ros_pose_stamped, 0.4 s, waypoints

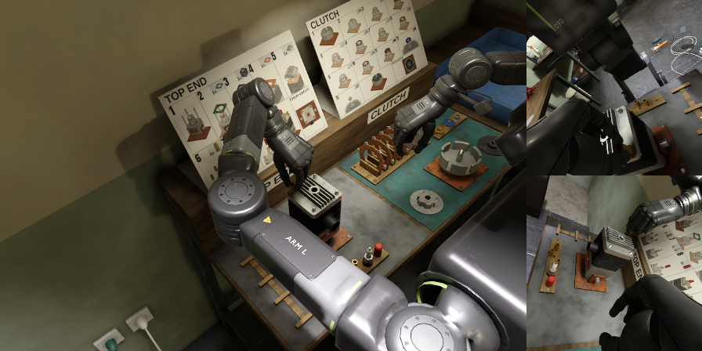R 341 -233 1091, 0 0 -100, 49 87 0, 13, tips 16 27 124, 16 66 126, 6 44 74, -10 40 66, -21 39 59. L 461 36 1081, 0 -1 -100, 98 20 0, 1, tips 20 -36 124, 20 -58 125, 6 -45 63, -10 -43 56, -22 -42 51. Base. Camera -42 435 1787, 58 -37 -72, -62 -78 -10
right_pose: {position: {x: 0.3411, y: -0.2333, z: 1.0911}, orientation: {x: -0.251, y: -0.968, z: 0.000, w: 0.001}}
right_gripper: {position: 0.0126}
right_thumb: {thumb_x: 0.0156, thumb_y: 0.0274, thumb_z: 0.1244}
right_index: {index_x: 0.0155, index_y: 0.0664, index_z: 0.1258}
right_middle: {middle_x: 0.0062, middle_y: 0.0436, middle_z: 0.0744}
right_ring: {ring_x: -0.0099, ring_y: 0.0402, ring_z: 0.0659}
right_little: {little_x: -0.0210, little_y: 0.0388, little_z: 0.0595}
left_pose: {position: {x: 0.4609, y: 0.0363, z: 1.0814}, orientation: {x: 0.634, y: 0.773, z: -0.006, w: 0.004}}
left_gripper: {position: 0.0006}
left_thumb: {thumb_x: 0.0202, thumb_y: -0.0356, thumb_z: 0.1243}
left_index: {index_x: 0.0199, index_y: -0.0577, index_z: 0.1252}
left_middle: {middle_x: 0.0062, middle_y: -0.0446, middle_z: 0.0629}
left_ring: {ring_x: -0.0103, ring_y: -0.0426, ring_z: 0.0561}
left_little: {little_x: -0.0221, little_y: -0.0421, little_z: 0.0506}
base: {forward: 0.0000, left: 0.0000, turn_left: 0.000}

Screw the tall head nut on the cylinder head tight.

right_pose: {position: {x: 0.3405, y: -0.2329, z: 1.0905}, orientation: {x: -0.251, y: -0.968, z: 0.000, w: 0.000}}
right_gripper: {position: 0.0125}
right_thumb: {thumb_x: 0.0154, thumb_y: 0.0268, thumb_z: 0.1241}
right_index: {index_x: 0.0155, index_y: 0.0662, index_z: 0.1257}
right_middle: {middle_x: 0.0060, middle_y: 0.0437, middle_z: 0.0752}
right_ring: {ring_x: -0.0100, ring_y: 0.0403, ring_z: 0.0661}
right_little: {little_x: -0.0207, little_y: 0.0388, little_z: 0.0594}
left_pose: {position: {x: 0.4594, y: 0.0387, z: 1.0814}, orientation: {x: 0.884, y: 0.467, z: 0.002, w: -0.002}}
left_gripper: {position: 0.0004}
left_thumb: {thumb_x: 0.0236, thumb_y: -0.0587, thumb_z: 0.1145}
left_index: {index_x: 0.0197, index_y: -0.0379, index_z: 0.1163}
left_ring: {ring_x: -0.0106, ring_y: -0.0421, ring_z: 0.0560}
left_little: {little_x: -0.0217, little_y: -0.0421, little_z: 0.0505}
base: {forward: 0.0001, left: 0.0001, turn_left: 0.000}
